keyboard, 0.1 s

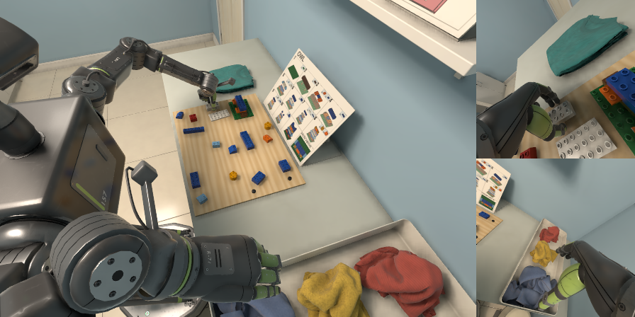R -21 406 86, 0 100 0, 99 0 16, 96, tips 15 -12 123, 21 106 124, 4 106 125, -13 107 122, -28 104 102. L -152 788 921, 1 100 -1, 31 -1 -95, 43, tips 15 -18 125, 24 -76 125, 6 -76 125, -10 -40 66, -22 -39 60. Base. Camera 820, -2 80 60, 100 3 0

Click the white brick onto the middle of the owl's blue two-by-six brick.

-
